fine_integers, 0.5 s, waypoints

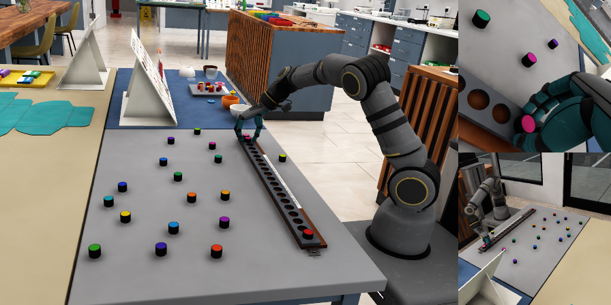R 315 -435 827, 0 0 -100, 97 -26 0, 25, tips 12 21 105, 20 58 106, 6 58 105. Base. Camera 700 678 1280, -26 -88 -40, -97 25 7
31520,-43512,82741,24928,19109,52,2502,1202,2061,10475,2005,5817,10556,552,5828,10542,0,0,0

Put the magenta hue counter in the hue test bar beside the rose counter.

31621,-43549,83809,24927,19105,53,2974,1271,1806,10474,2004,6036,10554,549,6043,10542,-4,-2,-1
